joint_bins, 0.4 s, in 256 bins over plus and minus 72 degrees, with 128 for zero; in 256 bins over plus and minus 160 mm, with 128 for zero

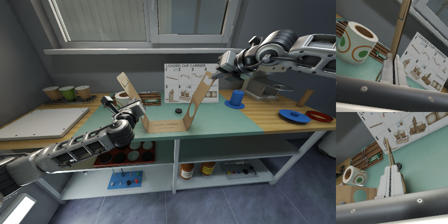R joints 115 47 -101 95 -102 44 62, 620 -159 1086, 78 34 -52, 14 -91 -40, 1. L joints 52 43 -63 119 -21 -76 -79, 569 190 985, 99 15 0, 14 -91 40, 1. Torso joints 312. Base. Head 4 32. Camera 129 6 1207, 85 6 -53, 7 -100 0

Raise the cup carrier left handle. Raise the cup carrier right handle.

138 106 122 126 117 146 135 0 137 120 119 123 128 122 104 0 129 128 128 128 128 128
